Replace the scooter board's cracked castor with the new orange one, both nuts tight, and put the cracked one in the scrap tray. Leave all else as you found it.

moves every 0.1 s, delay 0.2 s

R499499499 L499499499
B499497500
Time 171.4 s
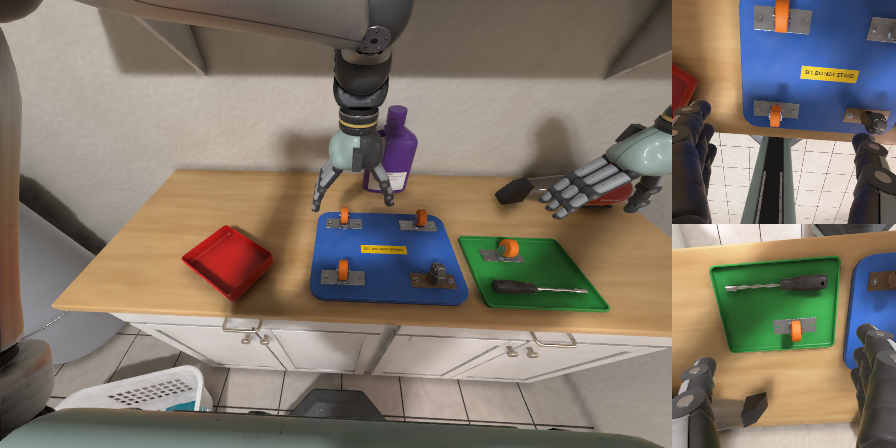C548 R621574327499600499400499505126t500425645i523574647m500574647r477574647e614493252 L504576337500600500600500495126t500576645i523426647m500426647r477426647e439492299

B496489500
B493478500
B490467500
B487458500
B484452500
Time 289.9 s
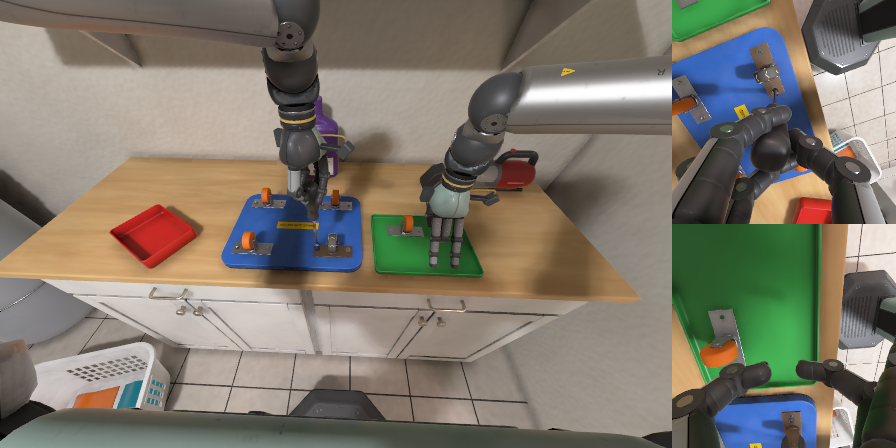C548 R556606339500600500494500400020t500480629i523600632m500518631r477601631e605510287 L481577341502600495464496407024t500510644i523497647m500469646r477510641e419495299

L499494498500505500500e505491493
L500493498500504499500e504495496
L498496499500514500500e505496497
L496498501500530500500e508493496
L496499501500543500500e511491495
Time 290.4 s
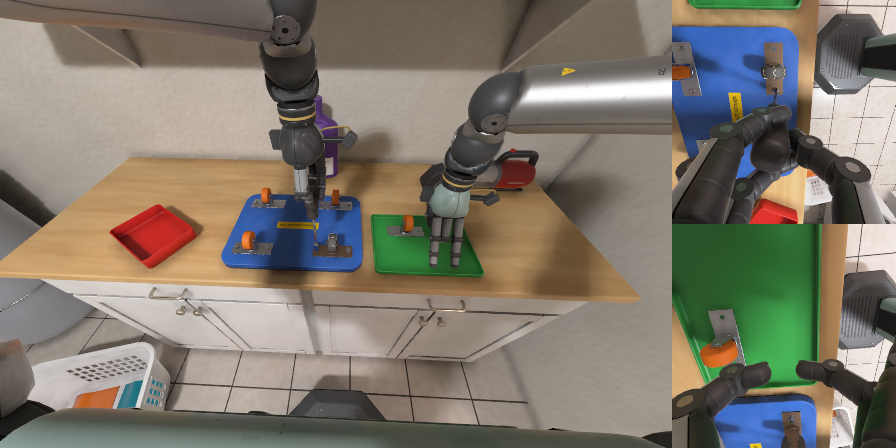C548 R556606339500600500494500400020t500480629i523600632m500518631r477601631e605510287 L482575340504600495486496401024t500510644i523497647m500469646r477510641e419493298

L496499501500550500500e513492495
L497499502501554500500
L497499503501555500500
L497499503500554500500
L498499504500555500500
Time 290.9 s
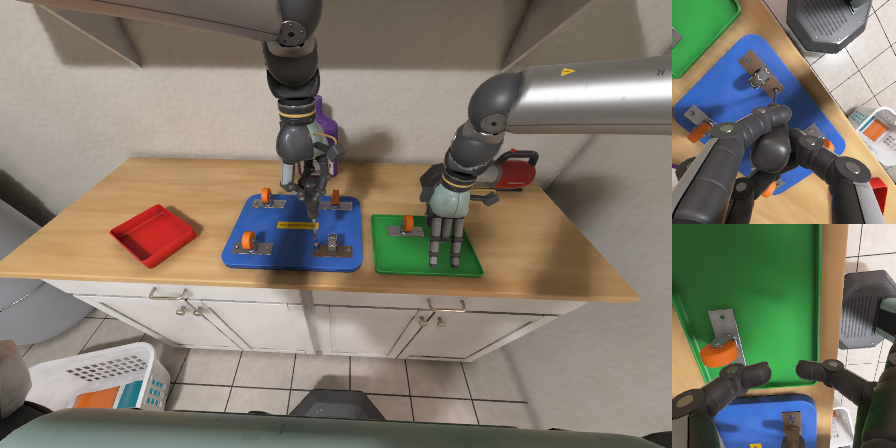C548 R556606339500600500494500400020t500480629i523600632m500518631r477601631e605510287 L480575342500600494419496441024t500510644i523497647m500469646r477510641e424489294

L500499504500556500500e514495495
L501499503500554500500e509499500
L501499503500554500500
L502499503500554500500e505500500
L503499501501555500500e502501501
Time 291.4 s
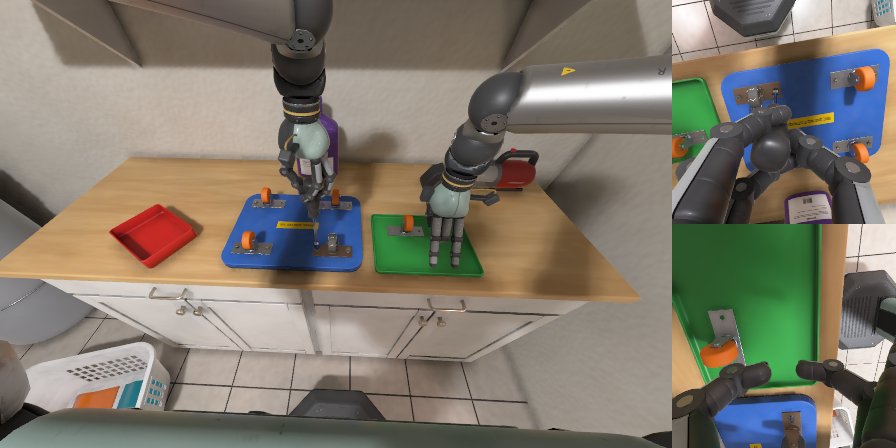C548 R556606339500600500494500400020t500480629i523600632m500518631r477601631e605510287 L480575344495600497408496538024t500510644i523497647m500469646r477510641e430485291

L503499500500556500500e500501501
L503499500500555500500e499501502
L504499499500555500500
L504499498500554500500e497500500
L504499497500554500500e496501500
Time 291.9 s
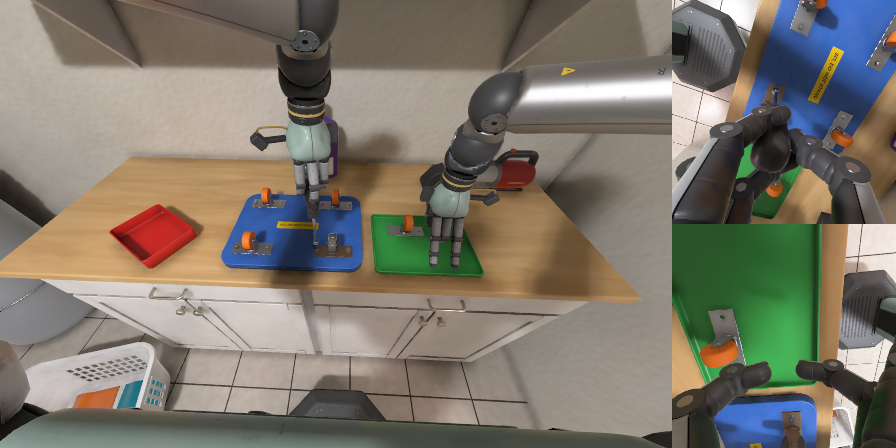C548 R556606339500600500494500400020t500480629i523600632m500518631r477601631e605510287 L482575346495600503485497599024t500510644i523497647m500469646r477510641e431485291

L503499496500554500500e494501500
L502499496500555500500e494500499
L502499495500555500500e493501500
L501499494500554500500e494500499
L500499494500555500500e494499498
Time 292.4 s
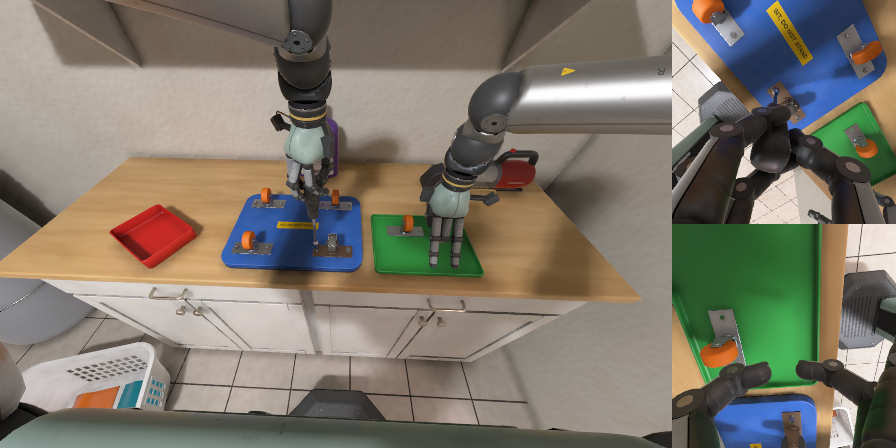C548 R556606339500600500494500400020t500480629i523600632m500518631r477601631e605510287 L485575345500600506577497563024t500510644i523497647m500469646r477510641e428484290

L499498494500554499500e493502501
L498498494500555500500e494502501
L497499495500554500500e496503503
L497499496500536500500e498503503
L499499497500514500500
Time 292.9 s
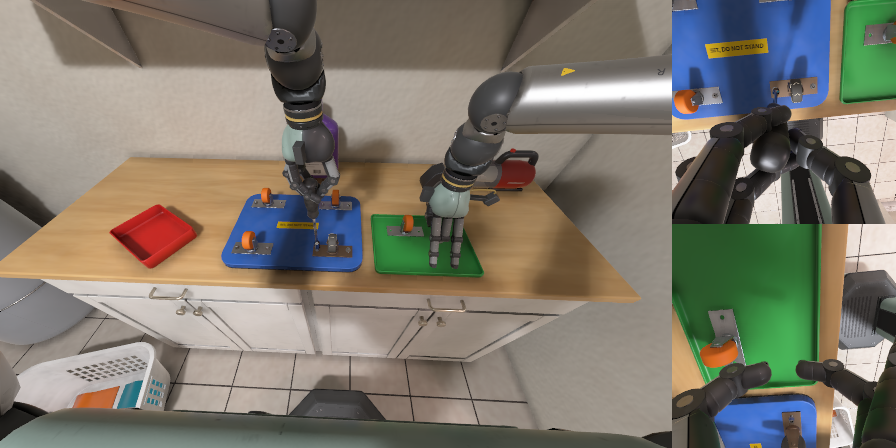C548 R556606339500600500494500400020t500480629i523600632m500518631r477601631e605510287 L485575342505600503595496468024t500510644i523497647m500469646r477510641e424484289

L500499498
hold
L499499499
hold
L498499499500506500500
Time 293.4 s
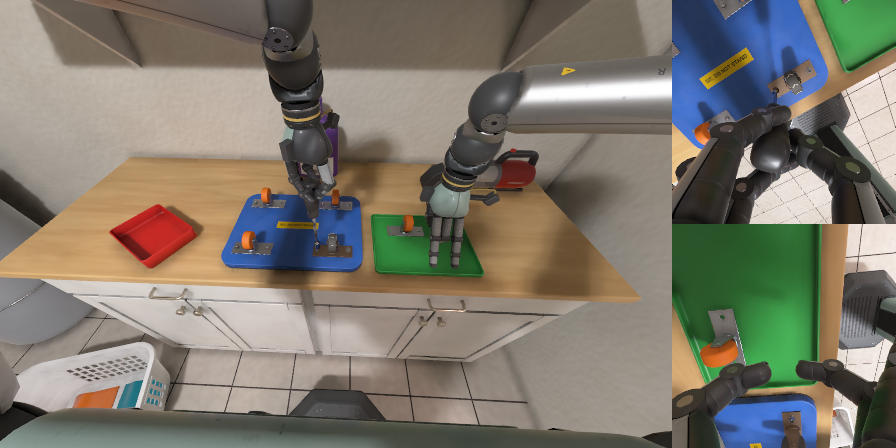C548 R556606339500600500494500400020t500480629i523600632m500518631r477601631e605510287 L485575341506600501579496439024t500510644i523497647m500469646r477510641e423485289

L497499498500521500500
L497499497500529500500
L498499498500520500500
L499499498500509500500
hold
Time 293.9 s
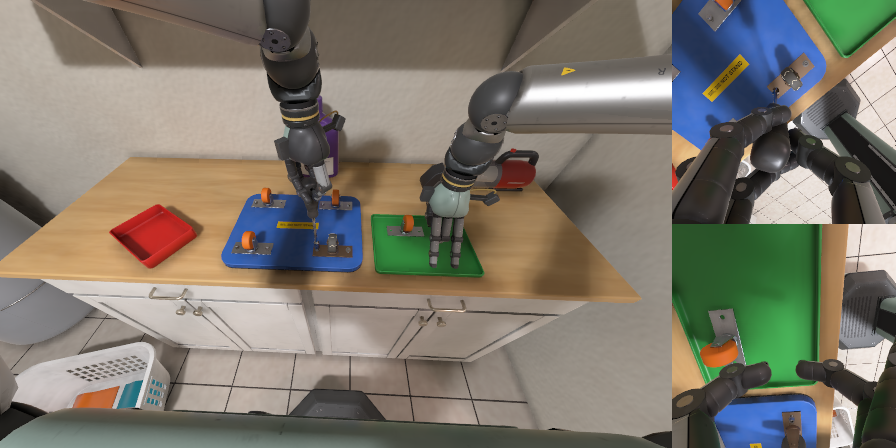C548 R556606339500600500494500400020t500480629i523600632m500518631r477601631e605510287 L484575341506600500561496421024t500510644i523497647m500469646r477510641e424484288

L499500499
L499501499
L499502499
L499503499
L499504499500496499500
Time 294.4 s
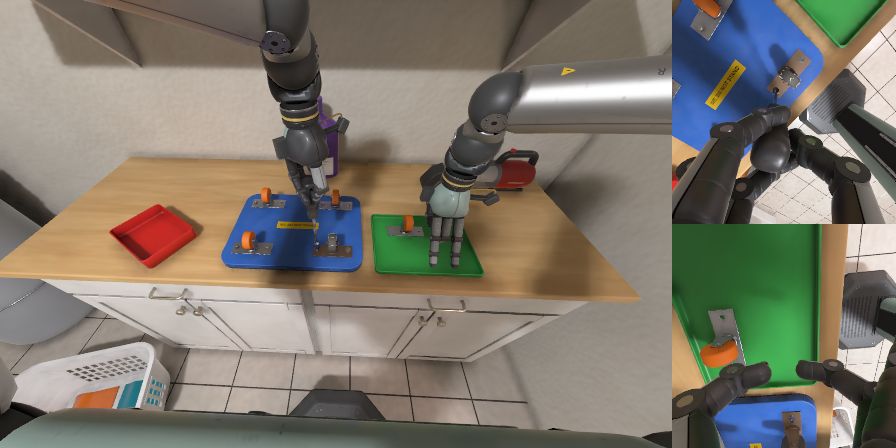C548 R556606339500600500494500400020t500480629i523600632m500518631r477601631e605510287 L484575341505600499555496416024t500510644i523497647m500469646r477510641e424483288

L500503499500486499500
L501503500500473500500
L502503502500457500500
L502502503500448500500
L501499503500445500500
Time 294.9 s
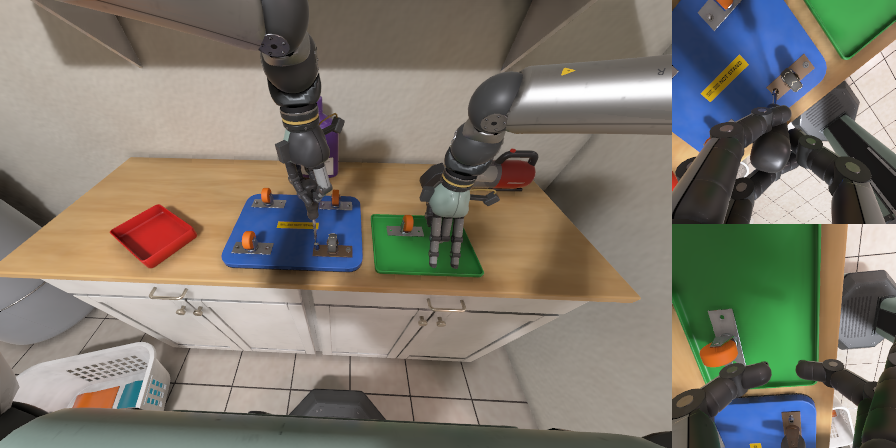C548 R556606340500600500494500400020t500480629i523600632m500518631r477601631e605510287 L484576342506600501571496430024t500510644i523497647m500469646r477510641e423485290

L500499503500445500500e503507510
L499498503500443500500
L499499503500444500500
L498499503500445500500
L496499503500444500500e508505506
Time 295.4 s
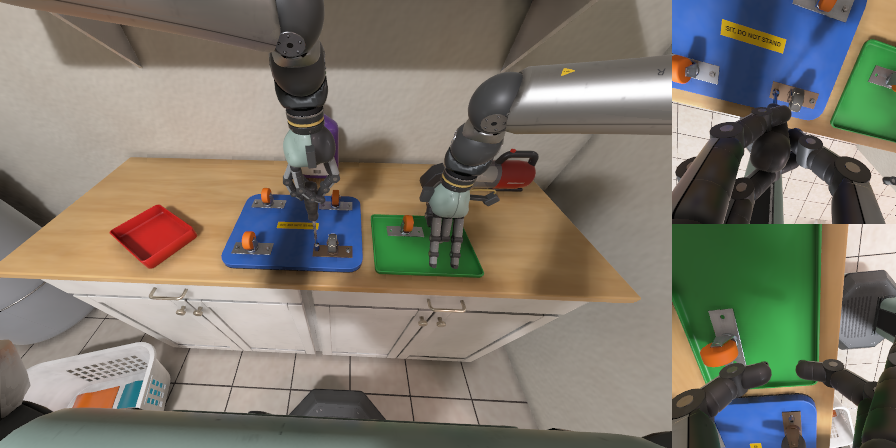C548 R556606339500600500494500400020t500480629i523600632m500518631r477601631e605510287 L485577344503600505597496524024t500510645i523497647m500469646r477510641e423490295

L496499502500445500500e510500501
L495499501500444501500e511498499
L495499499500445501500e509499501
L494499499501443500500e508498500
L494499499500444500500e505500501
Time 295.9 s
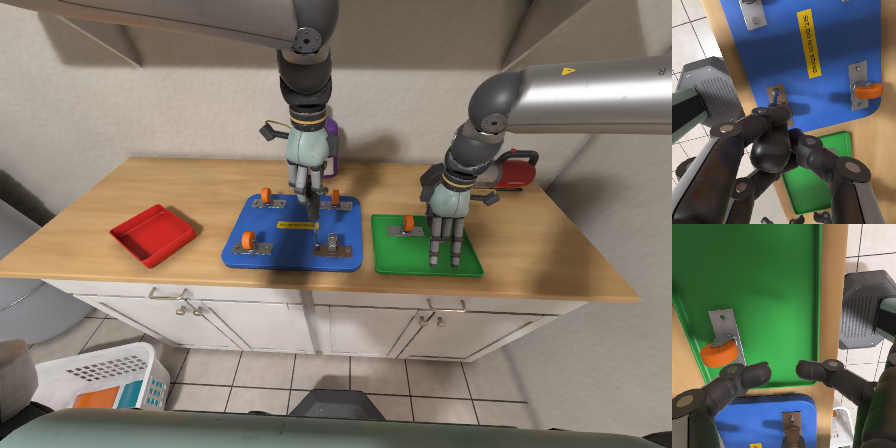C548 R556606339500600500494500400020t500480629i523600632m500518631r477601631e605510287 L483577346497600504529497596024t500510644i523497647m500469646r477510641e426491297

L494499497500444500500e505500500
L495499496500443500500e503500500
L496499495500444500500e500502501
L496499495500444500500e498501501
L497499495500444500500e496502502
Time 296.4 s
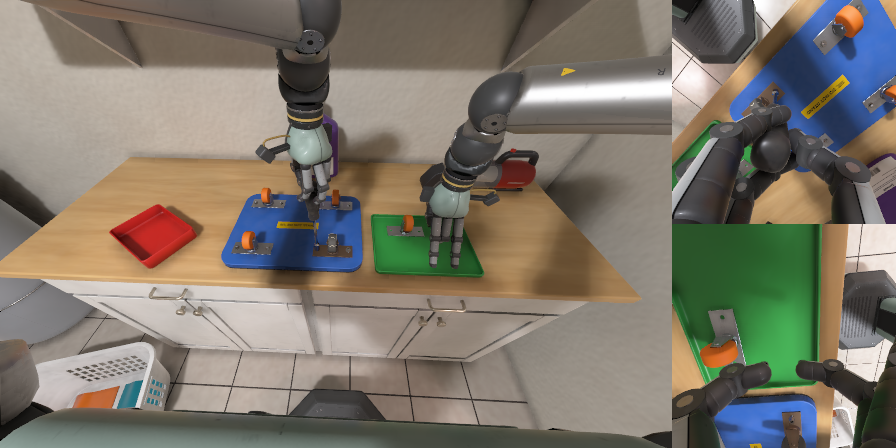C548 R556606339500600500494500400020t500480629i523600632m500518631r477601631e605510287 L481577345494600499431496572024t500510645i523497647m500469646r477510641e428490297

L498499494500445500500e495502501
L499499493500445500500e492505503
L500499494500444500500e492504502
L501499495500444500500e491505503
L502499495500444500500e490509506
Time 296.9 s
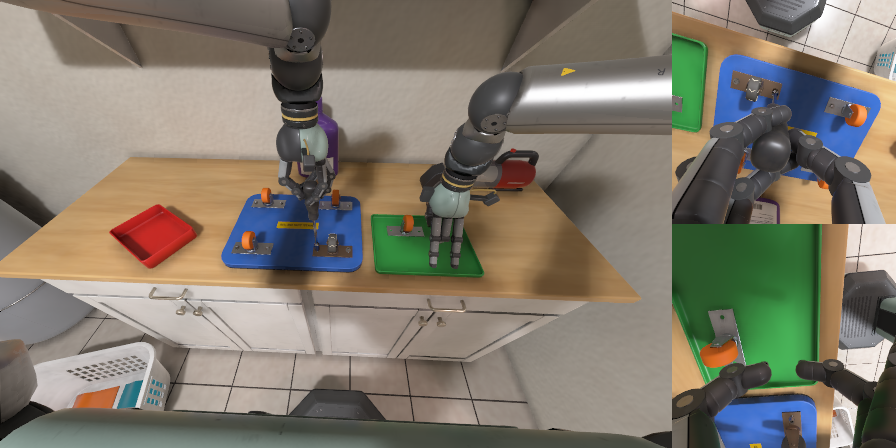C548 R556606339500600500494500400020t500480629i523600632m500518631r477601631e605510287 L480577343497600494403496476024t500510645i523497647m500469646r477510641e425492297

L503499495500444500500e490508505
L503499496500444500500e492505502
L503498497500455500500e494505503
L501496498500481500500
L500495499500501500500
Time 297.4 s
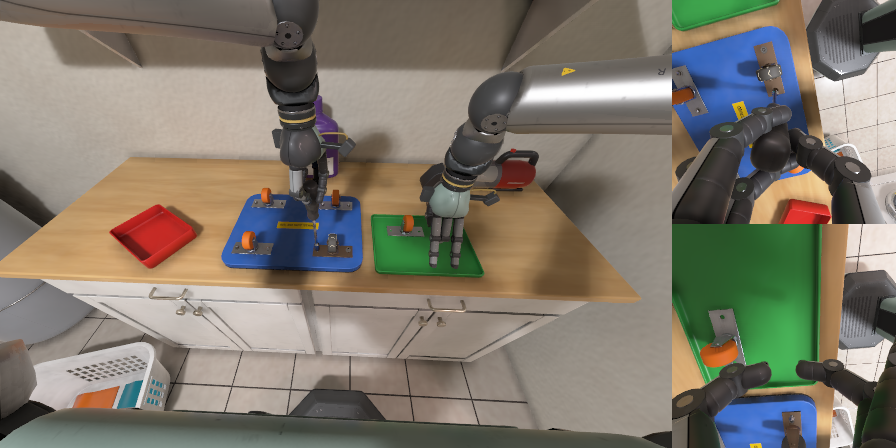C548 R556606339500600500494500400020t500480629i523600632m500518631r477601631e605510287 L482577341503600495473496404024t500510645i523497647m500469646r477510641e419494299

L500494499
L499495498500508500500
L497497499500522500500
L496498500500537500500e509491494
L496499502500549500500e513488491
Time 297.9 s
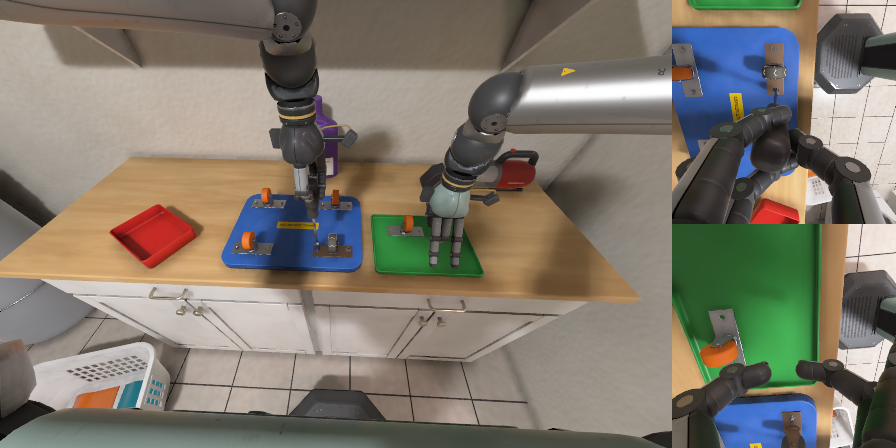C548 R556606339500600500494500400020t500480629i523600632m500518631r477601631e605510287 L482575341504600495483496402024t500510645i523497647m500469646r477510641e419494298

L496499502500555500500
L496499503500556500500
L497499503500556500500
L498499503500555500500
L499499504500558500500
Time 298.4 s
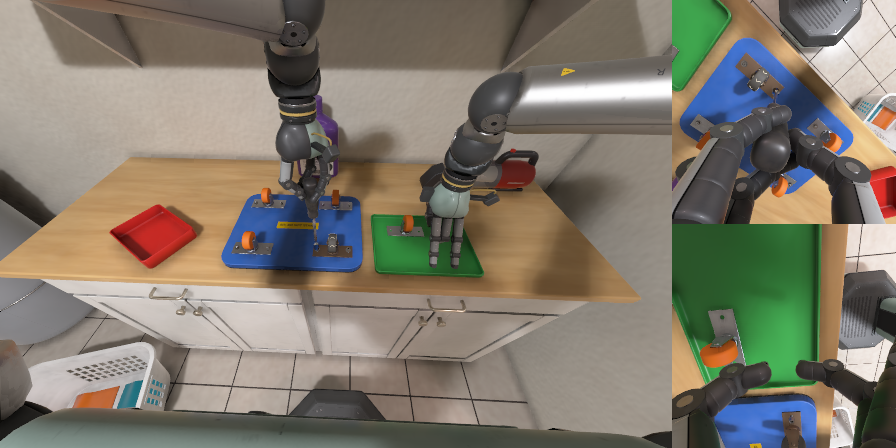C548 R556606339500600500494500400020t500480629i523600632m500518631r477601631e605510287 L480575342499600494413496451024t500510645i523497647m500469646r477510641e426488294

L501499504500557499500e511495495
L502499503500557499500e505500501
L502499502501557500500e503503503
L502499502501557500500
L503499501500558500500e502500500
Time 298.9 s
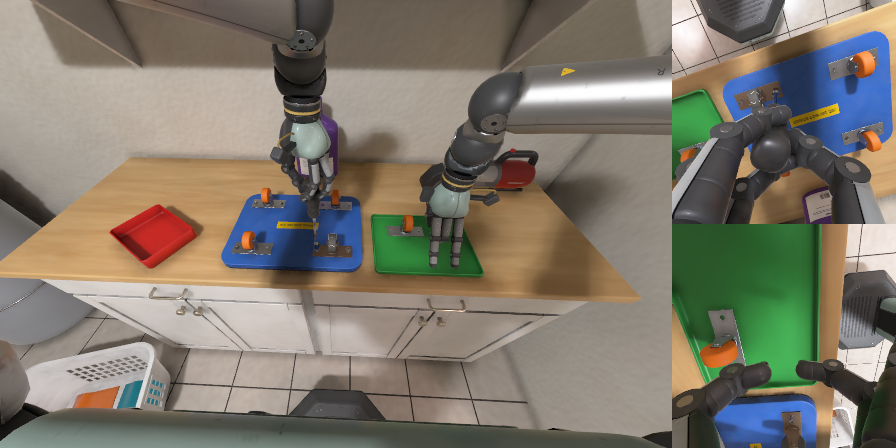C548 R556606339500600500494500400020t500480629i523600632m500518631r477601631e605510287 L480575345495600498415497553024t500510645i523497647m500469646r477510641e431485291

L504498500500558500500e500500501
L504499499500557500500e498501501
L504499498500557500500e498499499
L504499497500558500500e495500500
L503499496500558500500e493501501
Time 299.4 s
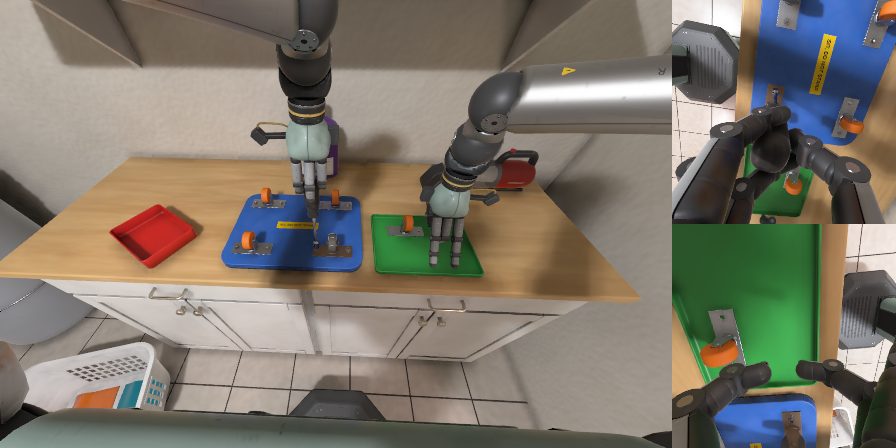C548 R556606339500600500494500400020t500480629i523600632m500518631r477601631e605510287 L483575346496600504506496600024t500510645i523497647m500469646r477510641e431484290

L502499495500557500500e493501500
L502499495500551500500
L501499496500529500500
L500499498500509499500
L499499499
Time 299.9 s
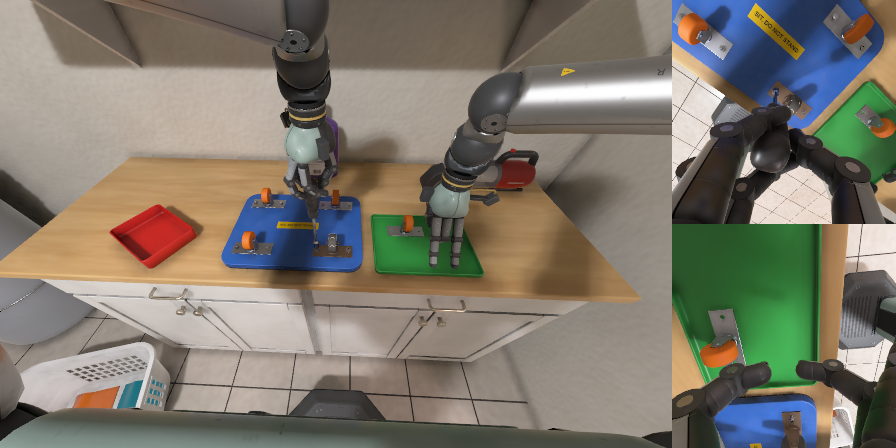C548 R556606339500600500494500400020t500480629i523600632m500518631r477601631e605510287 L485575345501600506589497545024t500510645i523497647m500469646r477510641e428484289

L499499499500500500500
hold
hold
hold
L499500499
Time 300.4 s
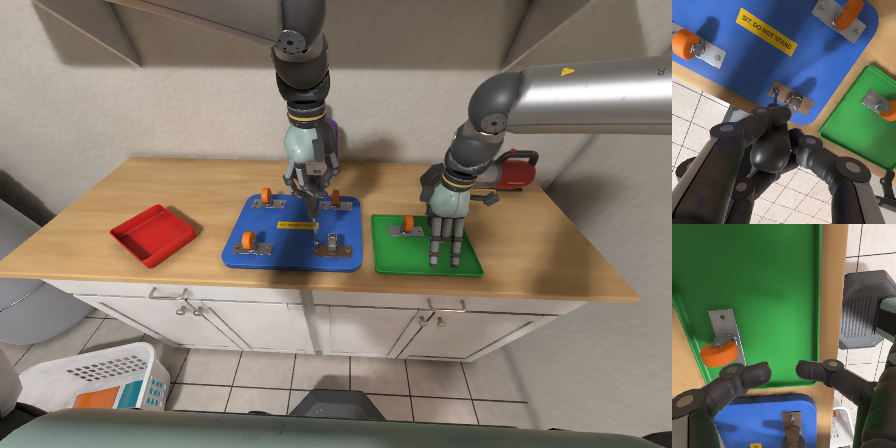C548 R556606339500600500494500400020t500480629i523600632m500518631r477601631e605510287 L485575344502600505593496538024t500510645i523497647m500469646r477510641e427484289

L499501499
L499503499
L499504499500498500500
L498503499500489500500
L498503500500477500500
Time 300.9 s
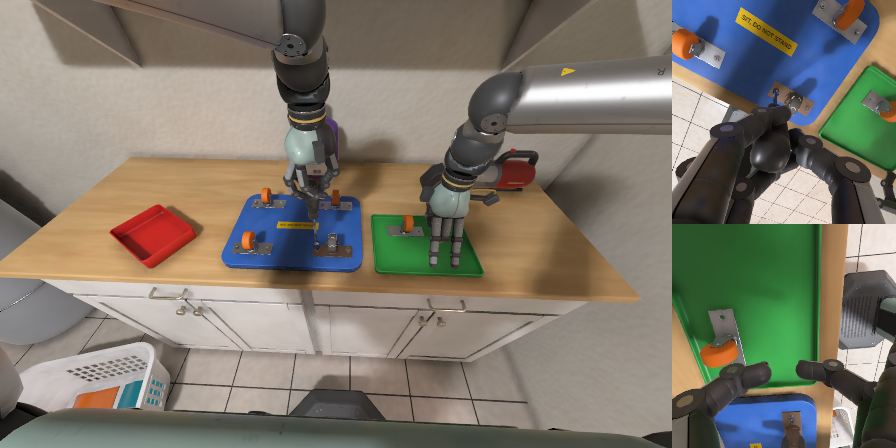C548 R556606339500600500494500400020t500480629i523600632m500518631r477601631e605510287 L485576345502600505592496538024t500510644i523497647m500469646r477510641e427484289

L497503502500461500500
L496503503500448500500
L494503502500443500500e502510512
L494503501500441500500e502510511
L494503499500442500500e502511512
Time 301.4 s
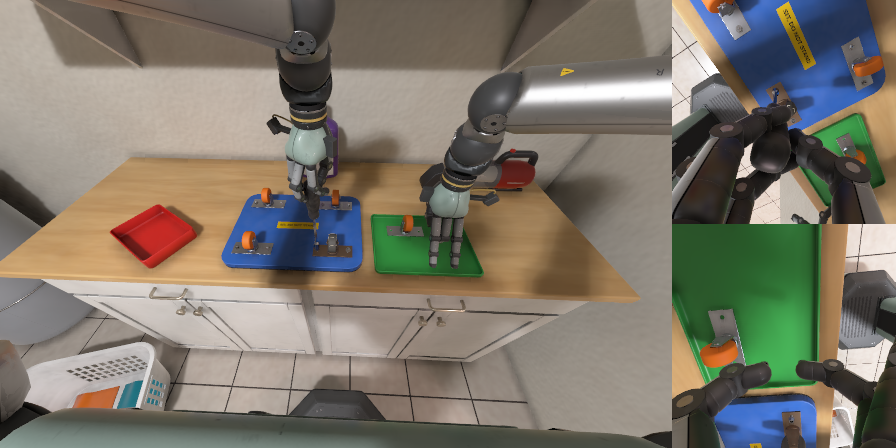C548 R556606340500600500494500400020t500480629i523600632m500518631r477601631e605511287 L484576346498600505550496586024t500510644i523497647m500469646r477510641e427487293

L494503498500442500500e501510511
L494503498500441500500e502506506
L494503497500442500500e503502502
L494503496500441500500e501503503
L495503495500441500500e499502503
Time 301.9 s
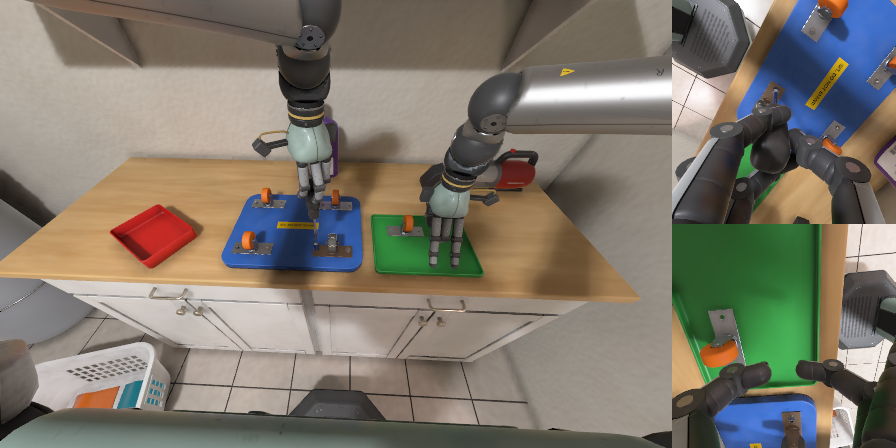C548 R556606339500600500494500400020t500480629i523600632m500518631r477601631e605510287 L481576346495600501448496585024t500510644i523497647m500469646r477510641e428490297

L496503494499441500500e497504504
L497503494499442500500e496504502
L498503494500443500500e493507505
L500503493500445500500e492507506
L501503494499443500500e492506505
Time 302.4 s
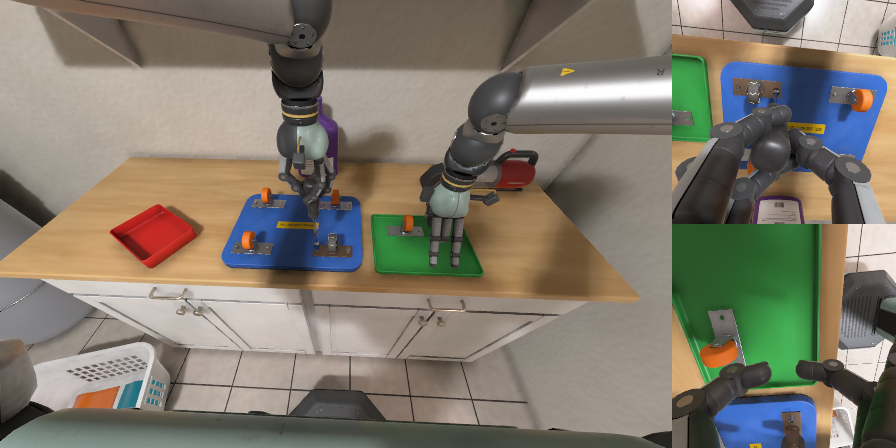C548 R556606339500600500494500400020t500480629i523600632m500518631r477601631e605510287 L480576344497600495400497494024t500510644i523497647m500469646r477510641e426491297

L501503495499445500500e492509506
L502503495500444500500e489513509
L502503496500445500500e490512508
L501502497499465500500e497502501
L500500498499492500500
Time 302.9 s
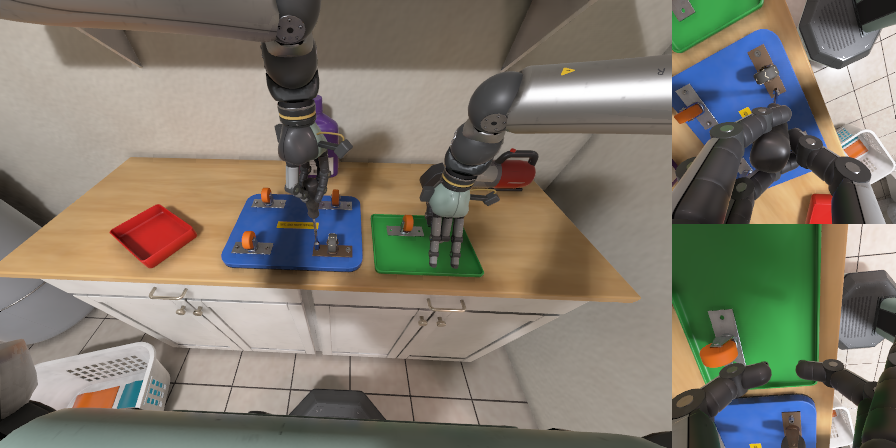C548 R556606339500600500494500400020t500480629i523600632m500518631r477601631e605510287 L481576341502600495454497411024t500510644i523497647m500469646r477510641e420494299

L499498498500504500500
L499496498
L499496498
hold
hold
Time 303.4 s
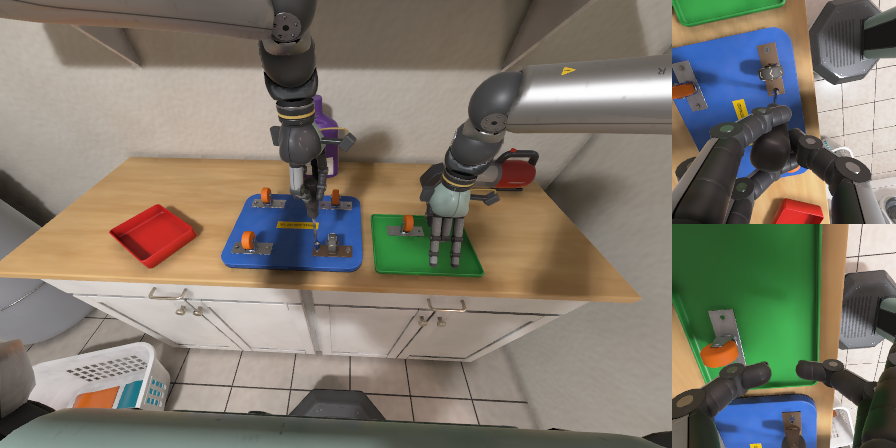C548 R556606339500600500494500400020t500480629i523600632m500518631r477601631e605510287 L481575341503600495468496405024t500510644i523497647m500469646r477510641e419494298

hold
hold
L499492499e507491494
L499483499500503500500e511483486
L497471497502519500500e513477479
L493464495503537501500e513475474
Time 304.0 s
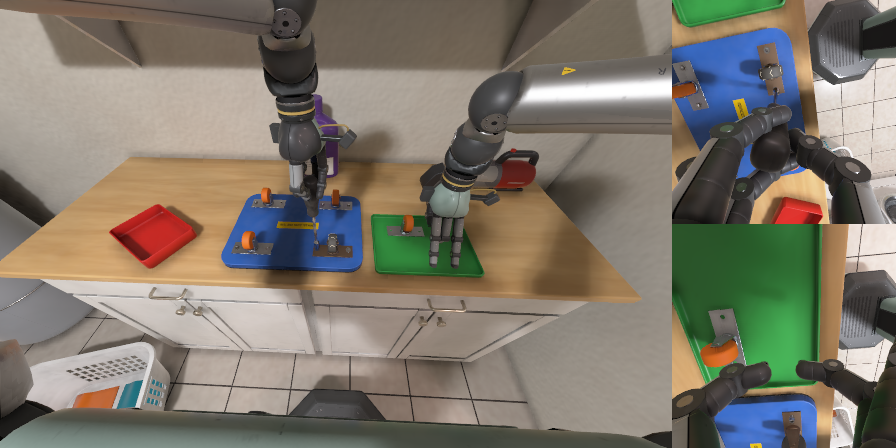C548 R556606339500600500494500400020t500480629i523600632m500518631r477601631e605510287 L481573341503600495468496405024t500510644i523497647m500469646r477510641e420492297

L484468497504545501500e506480476
R498500499 L473477500504547502500
R490501500 L462489504503546503500
R480503501 L455495506503547503500e481496488
R467507501 L453499507504546503500e475501492
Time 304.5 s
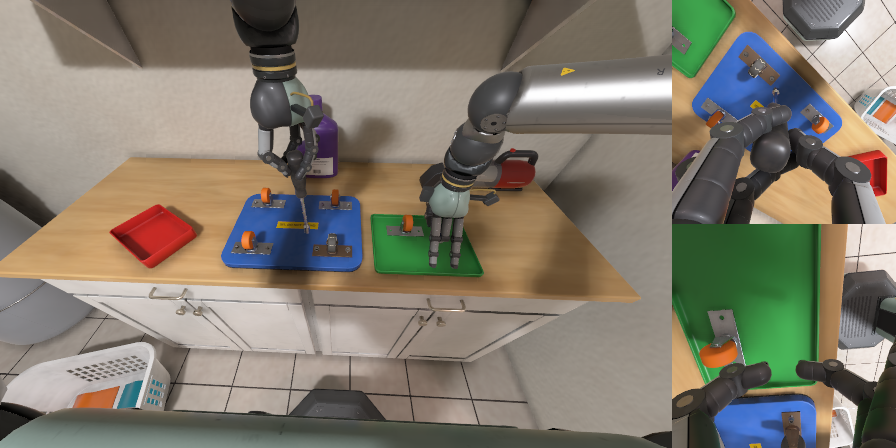C548 R555606339500600500494500400020t500480629i523600632m500518631r477601631e605510287 L473558341499600500414499450024t500510644i523497647m500469646r477510641e422481284

R455510501 L452500507504547504500e472504492
R450510501 L454499505504546506500e476503490
R448511502 L455498505504547506500e473505490
R447512502 L457499505504547507500e472507490
R449512502 L458500505504546508500e471510491
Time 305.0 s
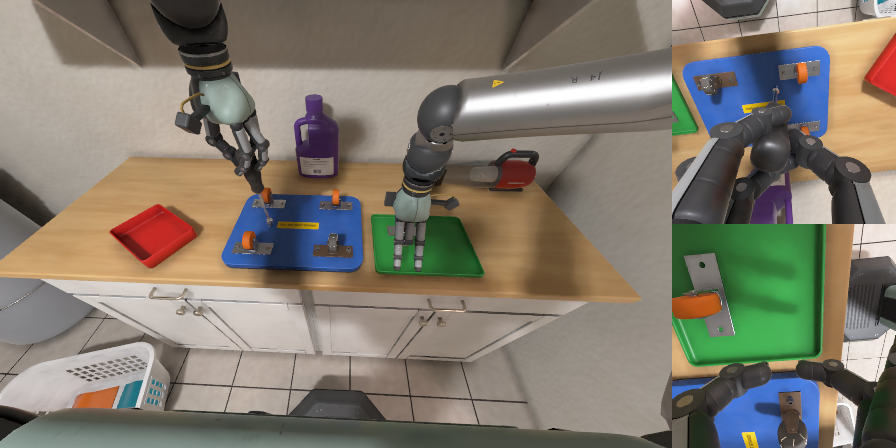C548 R534611341500600499495499400020t500480629i523600632m500518631r477601631e593511296 L448558345496599509406493534024t500510644i523497647m500469646r477510641e409481277

R455513501 L460499504504546508500e470513492
R461515500 L462499503504547509500e470513490
R472516500 L473499500504546509500e474513491
R483516500501500500500 L485499497504542509500e479512493
R491514500 L496499497503526506500e489507497
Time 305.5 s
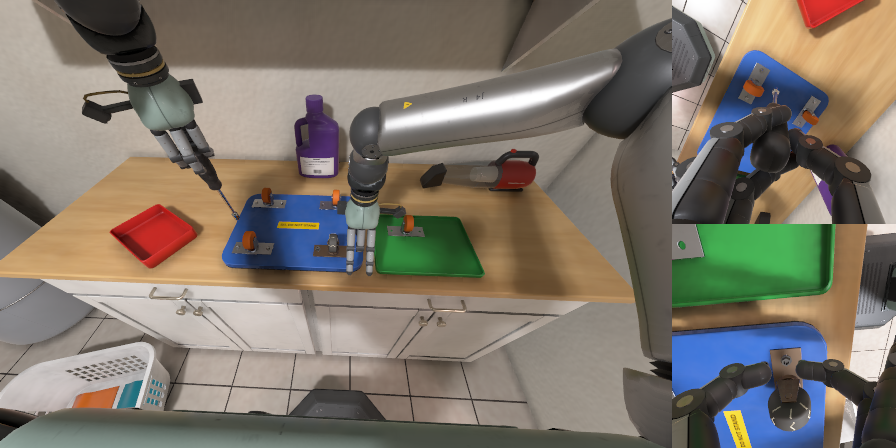C548 R510619342500600499495499400020t500480629i523600632m500518631r477601631e572516307 L427559348496598521467479592024t500510644i523497647m500469646r477510641e392487270

R495509499 L501498498501510503500
R499504499
hold
hold
R500499499
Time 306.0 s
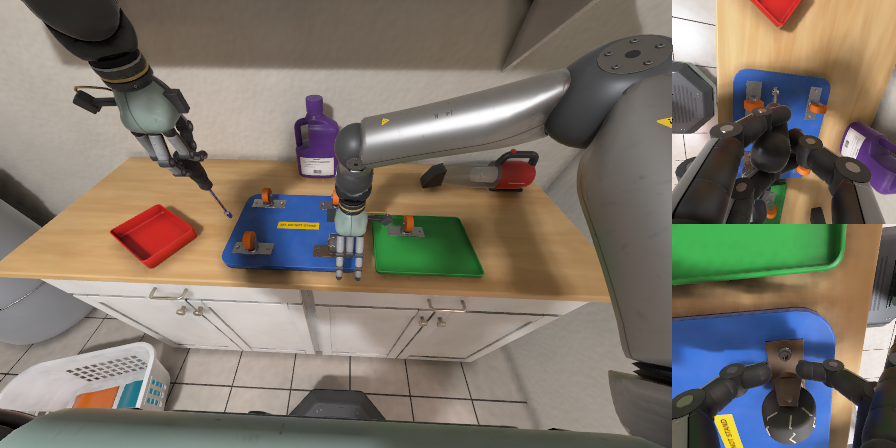C548 R505624342500600500494500400020t500480629i523600632m500518631r477601631e566520310 L424559348497597525499475597024t500510644i523497647m500469646r477510641e385490268

hold
hold
R502499499
R503499499 L503498498
L503498498
hold
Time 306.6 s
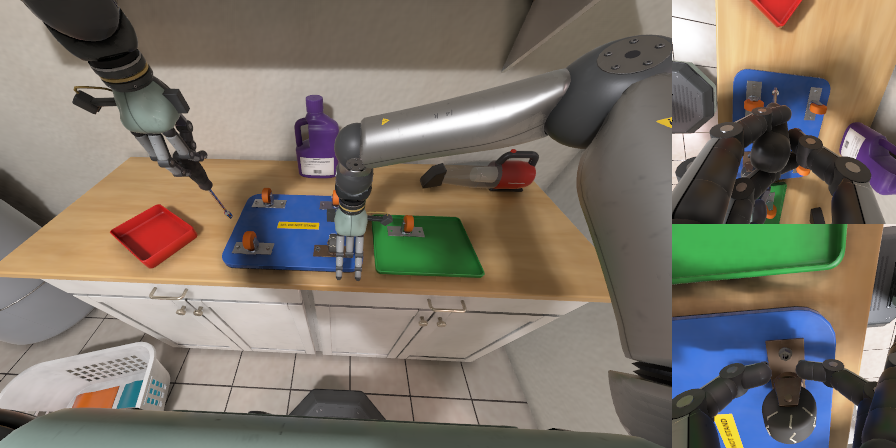C548 R505624342500600500495500400020t500480629i523600632m500518631r477601631e566520310 L424559348497597525499475597024t500510644i523497647m500469646r477510641e386490268

hold
R500505498
R499511498500501500500
R499514498
R499515498
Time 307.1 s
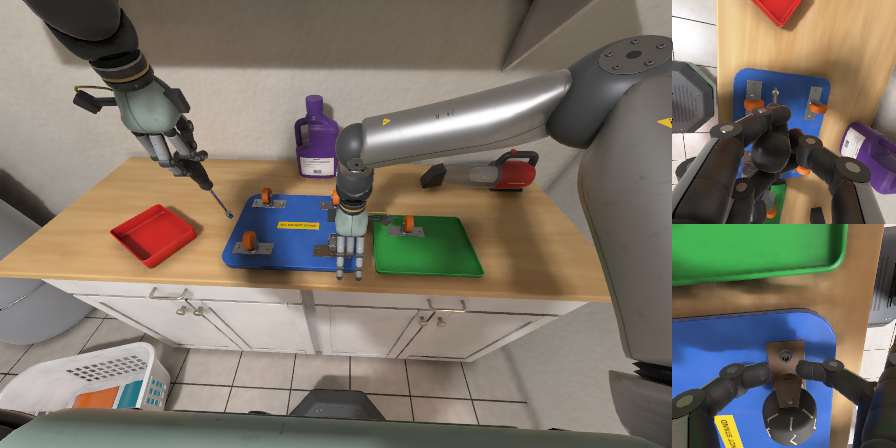C548 R505625342500600500495500400020t500480629i523600632m500518631r477601631e566521311 L425559348497597525499475597024t500510644i523497647m500469646r477510641e386490268

R499512498
R500508498
R501506498
hold
hold
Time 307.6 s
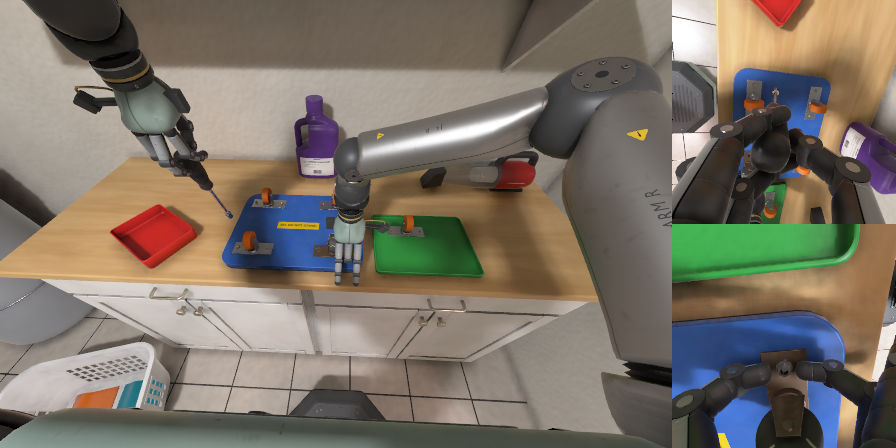C548 R505631342500600500494500400019t500480628i523600632m500517629r477601631e565524312 L425559348497597525499475597024t500510644i523497647m500469646r477510641e386490268

R502502497t500500502m500502502
R502498497m500502503
R502495497t500501501i500502498m500500501r500502498
R503492497t500503499i500499500m500496499r500499501 L502498498
R502493497t500499500i500504496m500500499r500503497
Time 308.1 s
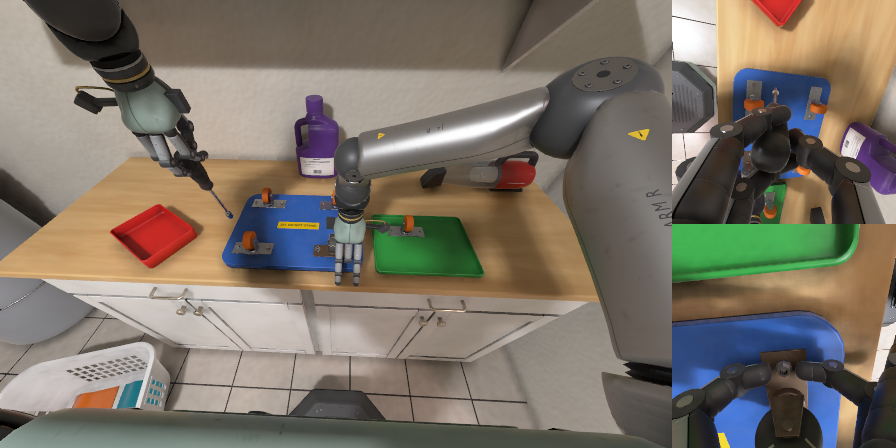C548 R505631342500600500494500400019t500481629i523600632m500517630r477601631e565524312 L425559348497597525499475597024t500510644i523497647m500469646r477510641e386490268

Rt500499500i500504496m500501500
Ri500507494r500503497
Rt500501501i500505496m500499501 Lr500499500
Rt500505500m500496500
Rm500495500
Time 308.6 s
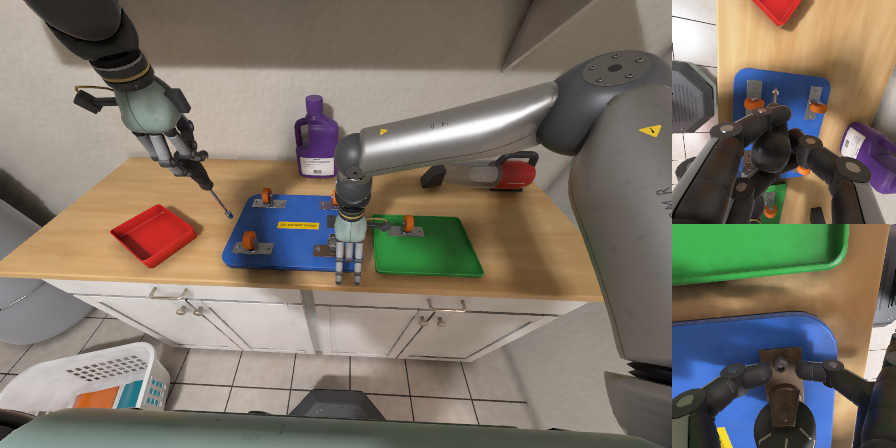C548 R505629341500600500494500400019t500481629i523599633m500517630r477600631e566523312 L425559348497597525499475597024t500510644i523497647m500469646r477510641e386490268

Rt500505500m500495500
Rt500504500m500495500
Rt500503500m500495500
Rt500498500m500495500
Rm500495500
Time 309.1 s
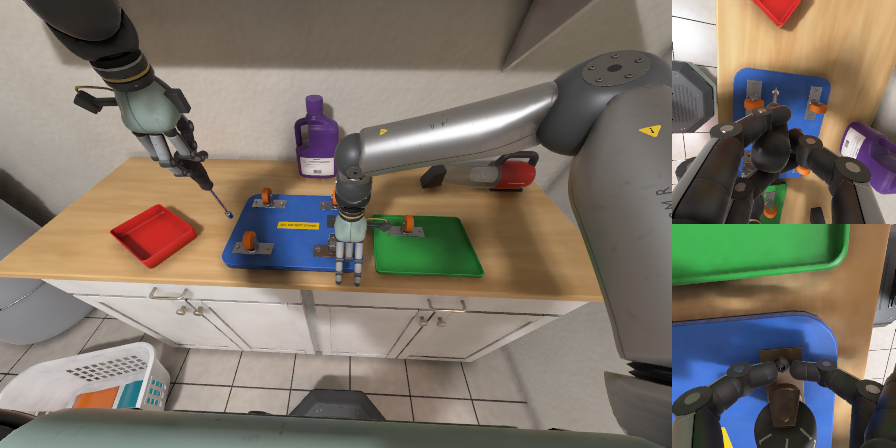C548 R505629341500600500494500400008t500486629i523603629m500512630r477599632e566523312 L425559348497597525499475597024t500510644i523497647m500469646r477510641e386490268

Rt500501499m500498499
Rt500504498i500497503m500497498r500500499
Rt500505498i500494505r500497502
R501497499t500505498i500494505m500496498r500496504
R501494499i500494505r500497502
